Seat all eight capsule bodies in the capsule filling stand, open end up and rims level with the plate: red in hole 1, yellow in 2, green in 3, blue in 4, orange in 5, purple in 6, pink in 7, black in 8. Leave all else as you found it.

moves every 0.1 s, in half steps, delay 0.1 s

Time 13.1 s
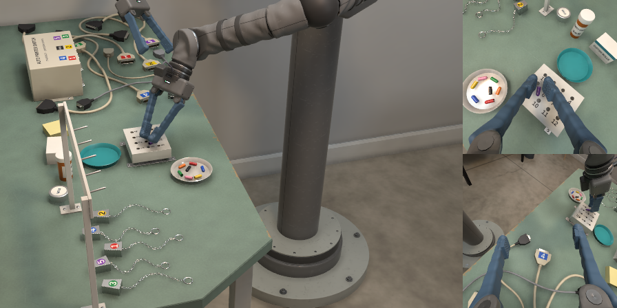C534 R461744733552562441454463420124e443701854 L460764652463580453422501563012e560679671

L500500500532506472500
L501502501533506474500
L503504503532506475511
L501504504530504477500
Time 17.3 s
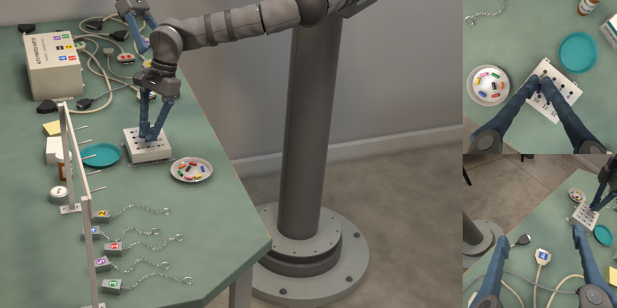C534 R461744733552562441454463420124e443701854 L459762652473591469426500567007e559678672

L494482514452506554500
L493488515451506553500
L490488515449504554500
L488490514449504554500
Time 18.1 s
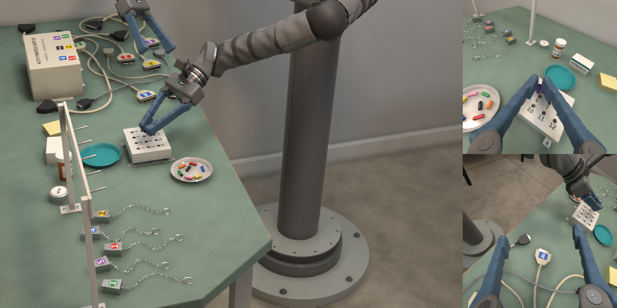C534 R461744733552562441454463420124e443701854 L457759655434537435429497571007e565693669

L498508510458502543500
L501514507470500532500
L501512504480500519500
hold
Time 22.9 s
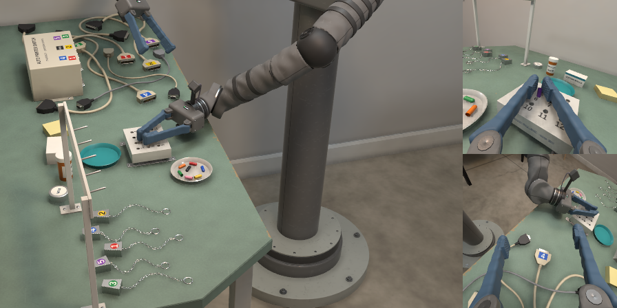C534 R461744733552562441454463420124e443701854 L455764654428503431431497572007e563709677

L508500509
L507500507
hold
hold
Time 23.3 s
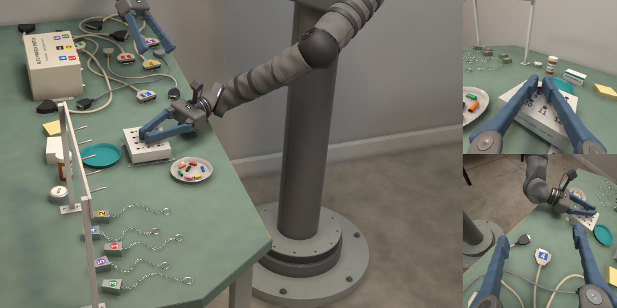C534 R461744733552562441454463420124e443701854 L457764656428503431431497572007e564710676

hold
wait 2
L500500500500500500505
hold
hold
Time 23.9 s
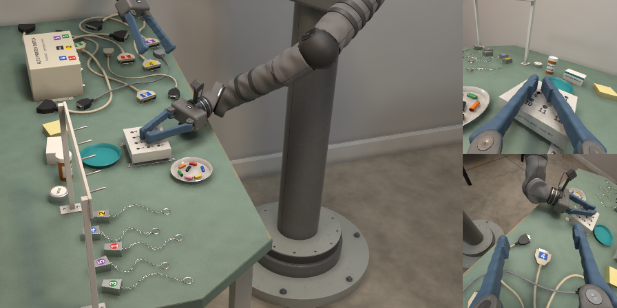C534 R461744733552562441454463420124e443701854 L457764656428503431431497572007e564710676

hold
hold
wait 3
L501486499517500506500e506482486
L503476497536500515500e518472472
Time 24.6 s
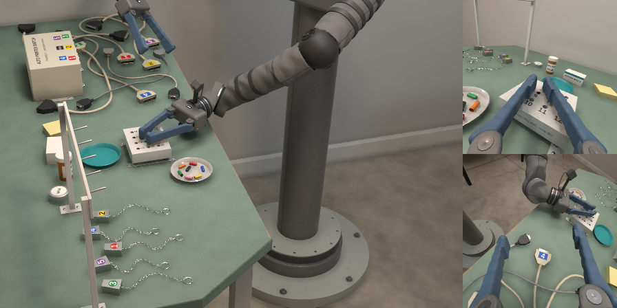C534 R461744733552562441454463420124e443701854 L457764656428503431431497572012e564710676

L506472492570496530500e536466457
L512478489598490541488e553472449
L517486483618482548500e568482446
L523492483626476550500e576490449
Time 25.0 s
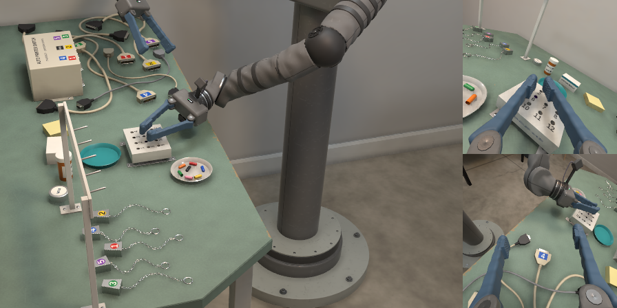C534 R461744733552562441454463420124e443701854 L458761654428518432432461562012e571705669

L529496484629468551500e577498456
L534500484629460548500e577504462
L541502482626452545500e574508467
L547504480625446541511e571510473
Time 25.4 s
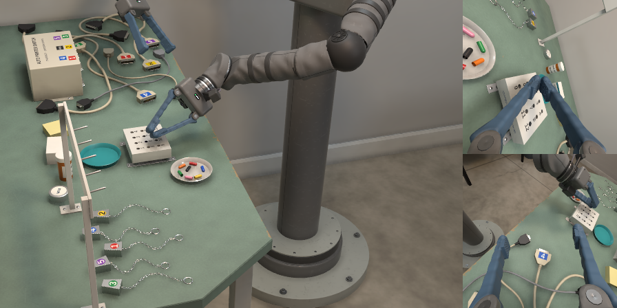C534 R461744733552562441454462420124e443701854 L463761652432543441443418506000e583705663

L553506480622438535500e565510479
L557506481621432531500e558508483
L557506484618424525500e548506487
L558506486614418521500e540502489
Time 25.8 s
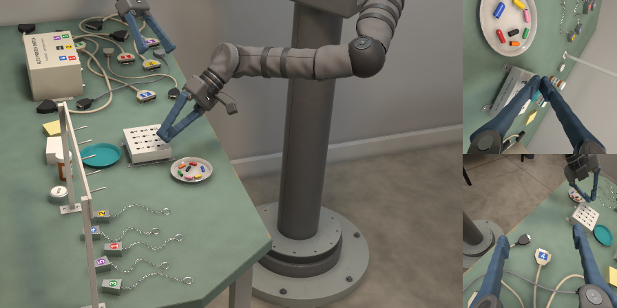C534 R461744733552562441454462420124e443701854 L471761649439565455470428437006e593707660

L558504486611412515500e527498491
L557504487609408509500e520492492
L557504487605402502500e510486493
L555502488602398496500
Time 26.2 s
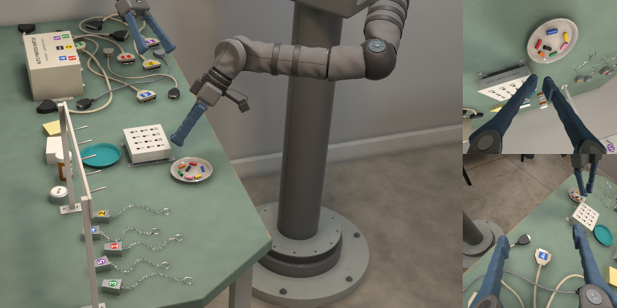C534 R461744733552562441454463420124e443701854 L480762646449582474515478404011e597706658

L551502490598394489500
L547502488592392483500
L540504489588390476500
L536506491584388469500
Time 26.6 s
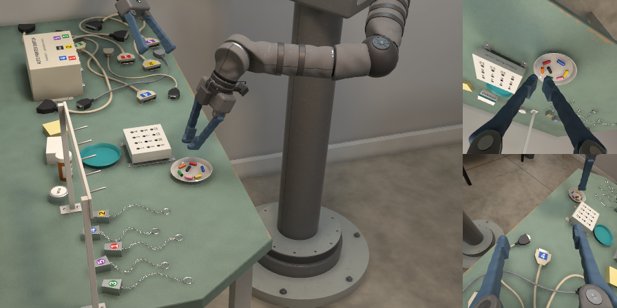C534 R461744733552562441454463420124e443701854 L489763644464593497571526435011e595703658

L528508492579384460500
L523512492573384455500
L516522493566388450500
L510532493556398449500
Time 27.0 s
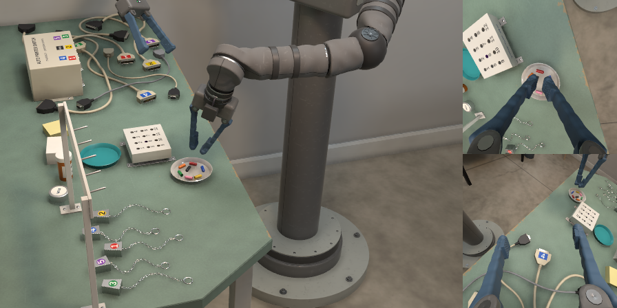C534 R461744733552562441454463420124e443701854 L493765643480596520598520500011e584698660

L506542494539424460500
L503550497523456475500
L501540499509480489500
L501526499
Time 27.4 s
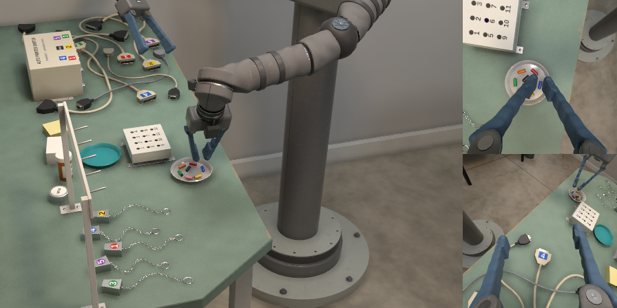C534 R461744733552562441454463420124e443701854 L493771642488594532594501533011e570698667

hold
hold
hold
hold
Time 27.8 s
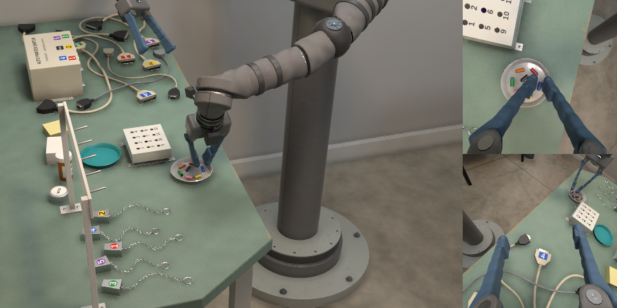C534 R461744733552562441454463420124e443701854 L493773642488594532594500535011e569698667

L499506499492502497500
L497512500487502496500
L497516500487502496500
L497518500492502497500
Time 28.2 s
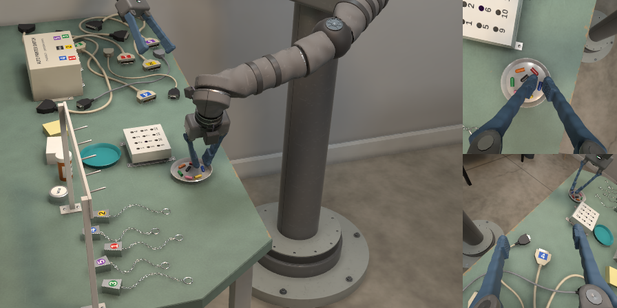C534 R461744733552562441454463420124e443701854 L493774642490596528594500534011e570698667

L500516500
L500512500497500500500
L497508500497494500500
L496506501500486500500
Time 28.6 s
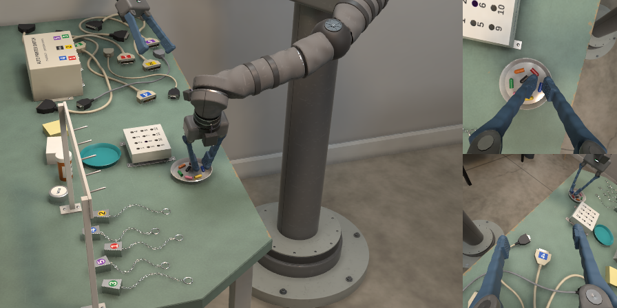C534 R461744733552562441454463420124e443701854 L493776642490596526594500535011e570699667

L493502501500482500500
L494502500500480500500
L497500500500484500500
L499502501
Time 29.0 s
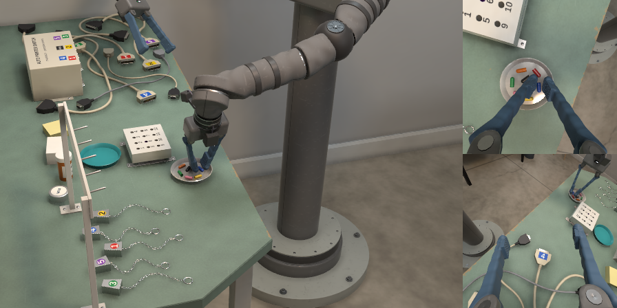C534 R461744733552562441454463420124e443701854 L492777642488596525590500543011e571700667

hold
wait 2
L500502500500500500497
hold
L500502500500500500497
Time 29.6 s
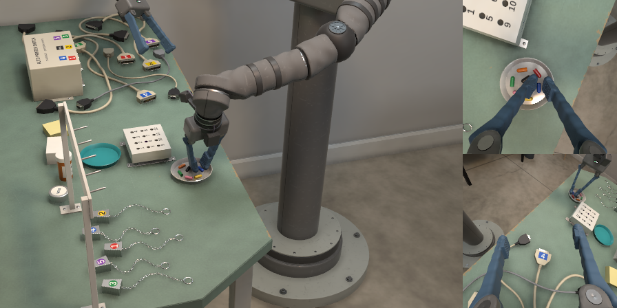C534 R461744733552562441454463420124e443701854 L492777642488596525589500545011e572700666

L500502500500500500497
L500500500
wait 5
L500476500497506503500
L501452501491516508500
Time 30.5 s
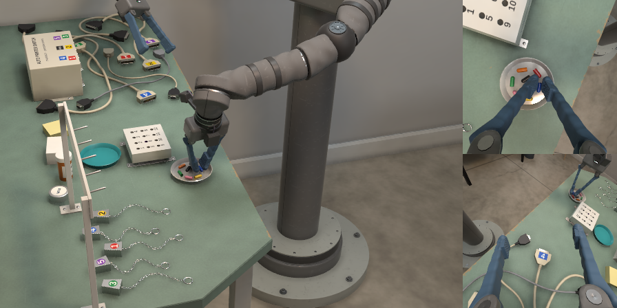C534 R461744733552562441454463420124e443701854 L492777642488596525590500545007e572700666

L501438501477546522500e569478456
L501442504461578535500
L497454508447604540500
L491466511438616540500
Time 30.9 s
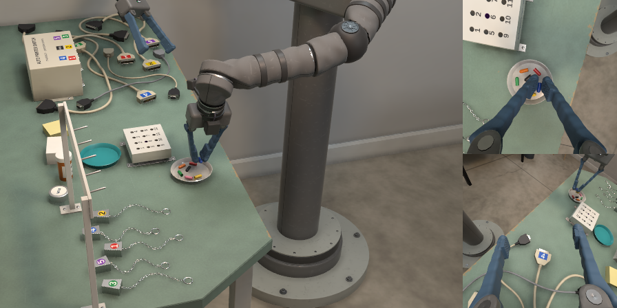C534 R461744733552562441454463420124e443701854 L492768643482597515597515520007e585698659

L483474514430620534500
L474478516423620530500
L464482521419620523500
L456486523413618517500
